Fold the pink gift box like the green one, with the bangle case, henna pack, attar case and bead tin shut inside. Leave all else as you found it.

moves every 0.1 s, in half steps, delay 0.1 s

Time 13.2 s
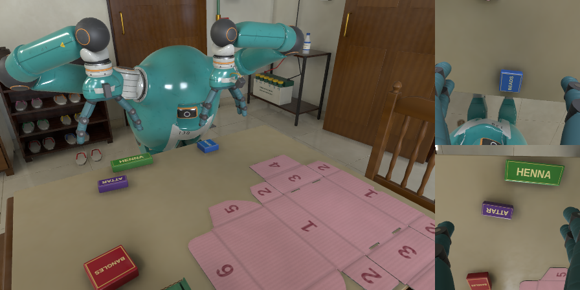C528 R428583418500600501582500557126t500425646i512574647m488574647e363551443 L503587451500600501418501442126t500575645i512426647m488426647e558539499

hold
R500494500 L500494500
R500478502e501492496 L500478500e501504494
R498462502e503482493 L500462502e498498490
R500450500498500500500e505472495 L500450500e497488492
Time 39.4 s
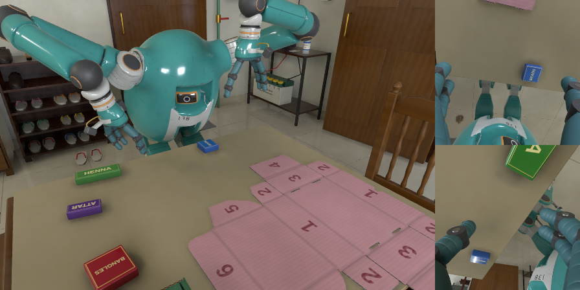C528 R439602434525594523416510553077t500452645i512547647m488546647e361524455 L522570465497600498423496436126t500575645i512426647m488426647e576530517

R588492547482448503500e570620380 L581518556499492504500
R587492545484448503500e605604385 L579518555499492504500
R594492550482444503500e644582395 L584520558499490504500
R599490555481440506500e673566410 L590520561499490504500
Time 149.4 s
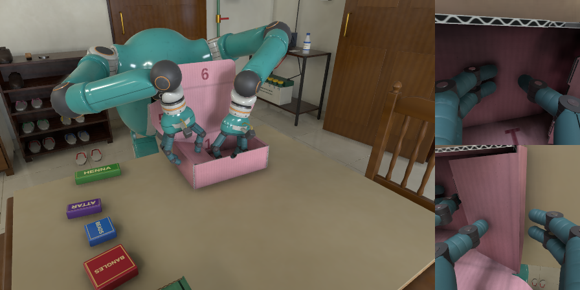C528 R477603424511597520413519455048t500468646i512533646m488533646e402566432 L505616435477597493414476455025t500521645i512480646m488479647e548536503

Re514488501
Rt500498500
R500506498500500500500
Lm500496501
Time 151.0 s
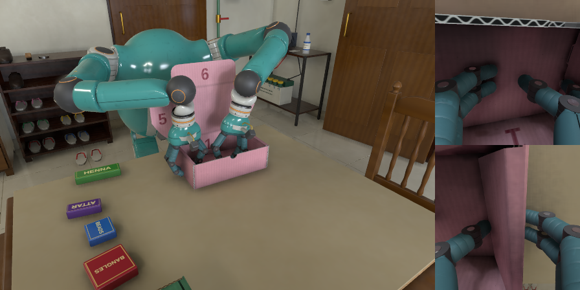C528 R477615424501599512412507454034t500473645i512523646m488524646e403564432 L505616435477597493414476455025t500521645i512480647m488479647e549536503

Rt500506499i500496500m500496500
Rt500507498i500495499m500495499
Rt500508498i500494499m500494499
R501504496t500506499m500495499
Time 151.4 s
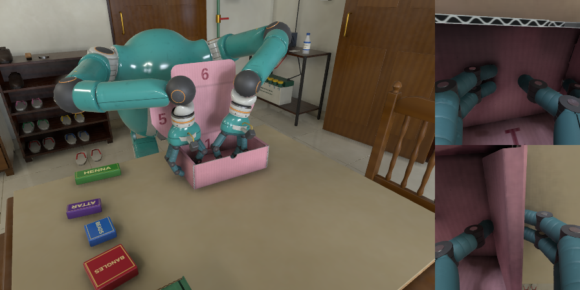C528 R477615424501599512412507454028t500476645i512521646m488521646e403564432 L505616435477597493414476455025t500521645i512480647m488479647e549536503

Rt500502500i500497500m500497500 Li500483504m500499501
Rt500501500i500498500m500498500
Rt500500501i500499500m500499500
Rt500499500
Ri500499500m500500501 Lm500499500
Rt500505498i500496499m500496499
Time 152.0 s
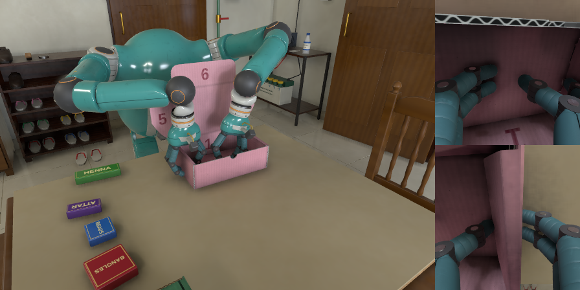C528 R477615424501599512412507454028t500476645i512520646m488520646e403564432 L505616435477597493414476455025t500521645i512480647m488479647e549536503

R499502496t500514496i500490497m500489497
R497502494t500516495i500488496m500488496
R495502493t500516495i500487496m500487496
R495502493t500516494i500487495m500487495 Li500482504
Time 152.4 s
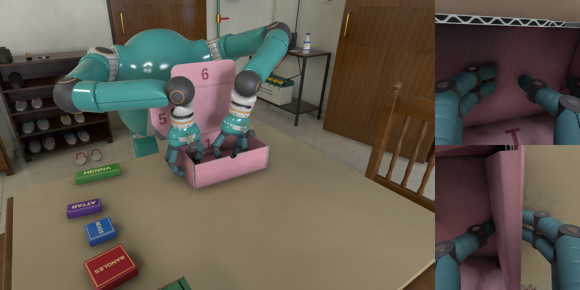C528 R476615424501599512412507454023t500478645i512518646m488518646e403564432 L505616435477597493414476455025t500521645i512480646m488479647e549536503

R493502493t500518493i500487495m500487495 Lm500500501
R492502491t500519493m500487495
R490502492t500520492i500487495
R490502492
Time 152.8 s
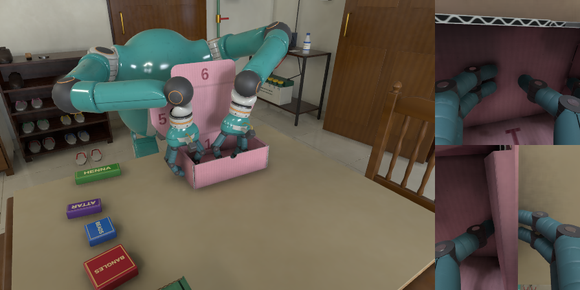C528 R476615424502599513412507453021t500478645i512516645m488516646e402564432 L505616435477597493414476455024t500521645i512480646m488479647e549536503

R490502492t500522491i500487495m500487495 Li500481504m500499500
Rt500522491
Ri500488495m500488495
Rt500521491i500487495m500487495 Li500481504
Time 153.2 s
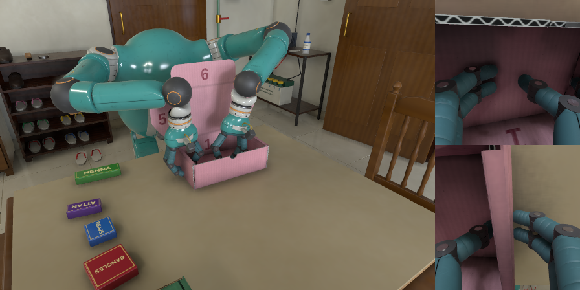C528 R475615423502599512412507454013t500483643i512512644m488512645e401564432 L505616435477597493414476456024t500521645i512480646m488479647e549536503

Ri500487495m500487495 Li500480504
Ri500487496m500487495
Rt500515493i500487495m500487494
Rt500516493m500487495
Rt500508497i500494498m500494498 Lm500501500
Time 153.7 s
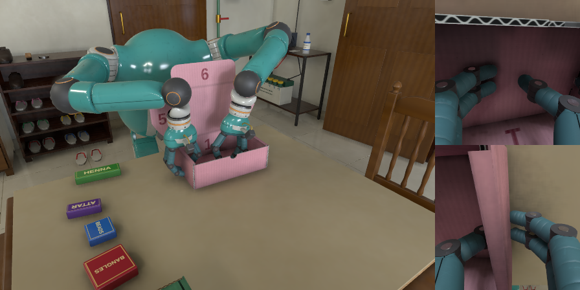C528 R474615423501599512412507454004t500488643i512509644m488509644e401564432 L505616435477597493414476456025t500521645i512480646m488479647e549536503

Rt500500499i500501500m500501500
Rt500499500i500502500m500502500
Rt500498499i500503499m500503499
Rt500498499i500503499 Li500480505
Ri500502500m500502500
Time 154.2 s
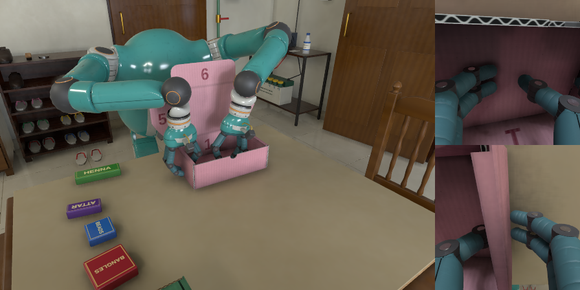C528 R474615423501599512412507454009t500485643i512511644m488511644e401564432 L505616435477597493414476456024t500521645i512480646m488480646e549536503

Lm500500501
hold
R502500498500500502500
R504496499499500506500 Lm500499500
R506492501496500513500
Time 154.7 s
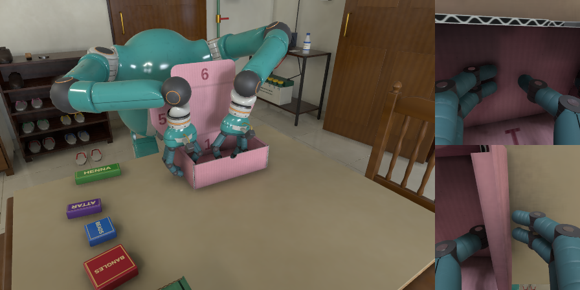C528 R474615423501599512412506454012t500484642i512513644m488513644e401564432 L505616435477597493414476456024t500521645i512480646m488480647e549536503

R508486501495500517500t500500501i500503501m500503501
R506470499t500498502i500505501m500505501
R502448498505500495500m500505501
R495434495512500476500t500498502i500503501m500504501
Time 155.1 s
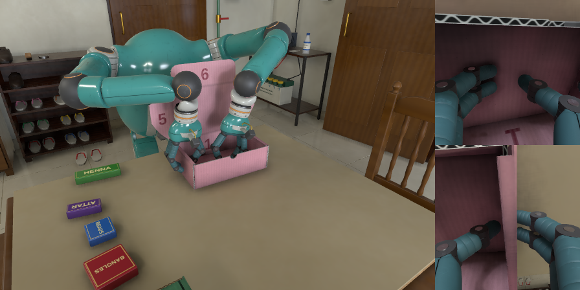C528 R475611423492599510412497454015t500483643i512515645m488515645e407561432 L505616435477597492414476456024t500521645i512480646m488480647e549536503

R493436495520500462500t500498501i500503501m500503501
R495446497522500453500t500498501
R497458496522502451500t500498501m500502501
R502470500523502449500 Li500479505
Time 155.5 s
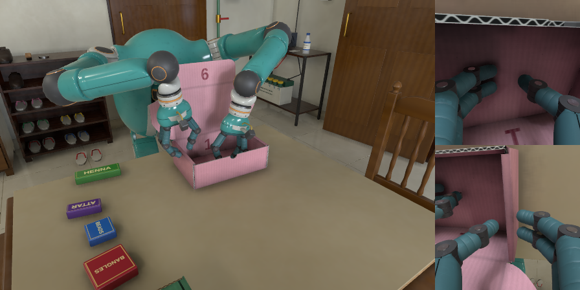C528 R475597423517596521414525455021t500480645i512519646m488519646e396559431 L505616435477597492414476456024t500521645i512480646m488480647e549536503

R513480506523500449500
R527490515524500451500t500499500
R543502523524502451500
R545512524523502457500
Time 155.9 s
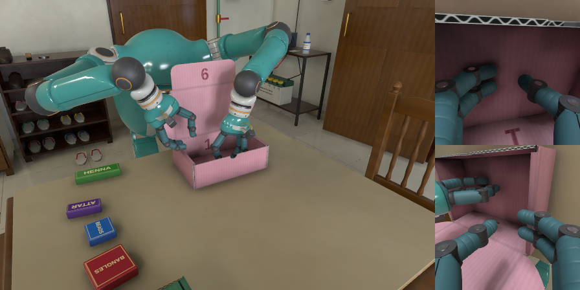C528 R478591425550579535430561463024t500479646i512520646m488520647e383567432 L505616435477597492414476456025t500521645i512479646m488479647e549536503

R536520518516500467500
R522522510511500480500
R511524504
R504522499502500498500
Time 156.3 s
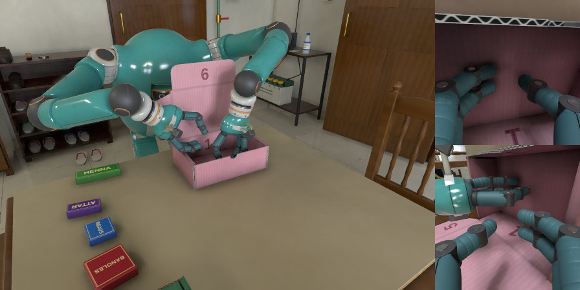C528 R486594429568559543447580472024t500478645i512520646m488520647e381578434 L505616435477597492414476456025t500521645i512479646m488479647e549536503

R502522498i500502501
R502526498 Li500479505
R502528498i500505501m500503500
R502528498
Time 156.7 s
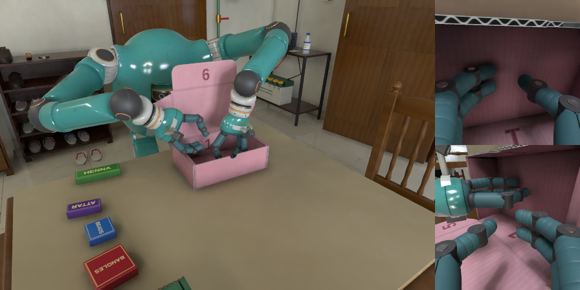C528 R486595430569559543448581472021t500478645i512517646m488517646e380580435 L505616435477597492414476456025t500521645i512479646m488479647e549536503

Ri500507501m500505501
Ri500508501m500507501
Ri500509501
Rm500508501
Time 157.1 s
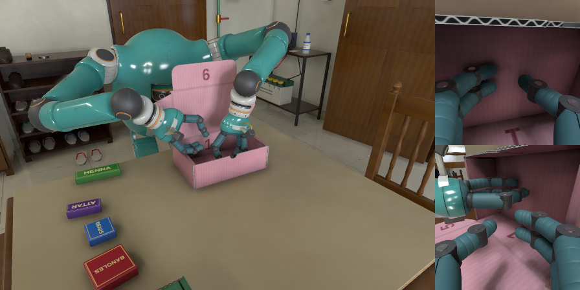C528 R486596430568560542447580471021t500478645i512516646m488517646e381579435 L505616435477597492414476456025t500521645i512479647m488479647e549536503

Ri500510501m500508501
R499526496i500510502m500509502
R499524496i500511502 L502520502
R499518496m500509502 L502514502
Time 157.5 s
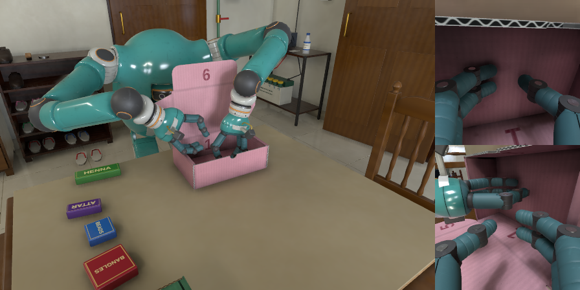C528 R486595430568560542447580471022t500478645i512518646m488518646e381579435 L505616435477597492414476456025t500521645i512480647m488479647e549536503

R499506496i500510501 L502502502
R499488496i500510501m500508501 L505490503
R497466492502502500500m500506500 L505462503i500482503e502478510
R494446487500504502500i500504500m500500499 L502428502i500489501e499462514
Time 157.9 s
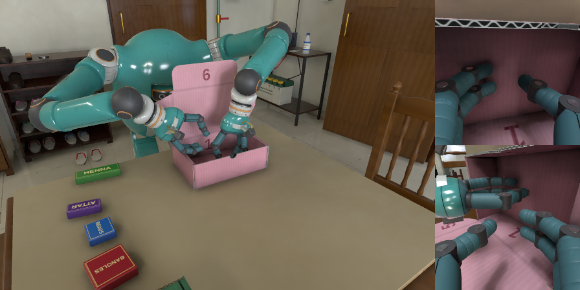C528 R486594429568560543447580472029t500478645i512524647m488525648e381579434 L505614435477597493414476456029t500521645i512472650m488479647e549536504

R484448466497508515500i500495499m500495499 L500402500i500509498e497456517
R469468432493516530500i500493499m500494499 L504402501i500517496e495458517
R459484406489522541500 L527418501502494500500i500516496
R453492397488526547500i500496500 L561446501504488499500
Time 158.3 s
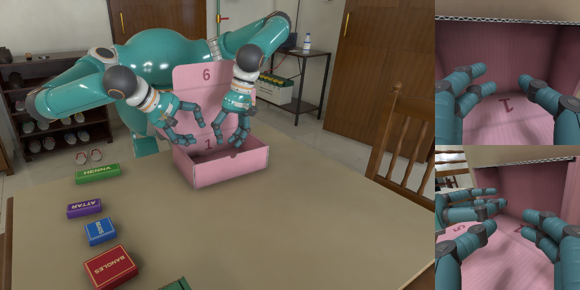C528 R483585421563568537437573474028t500478645i512524647m488523647e383569433 L506596435476597493414475455029t500521645i512470649m488479647e548527507

R455492394487528549500 L593470499504482499500
R456494392487528549500 L611484498504478497500
R457496398486524547500 L610492500504478497500
R464496413489520541500 L596494501504480497500
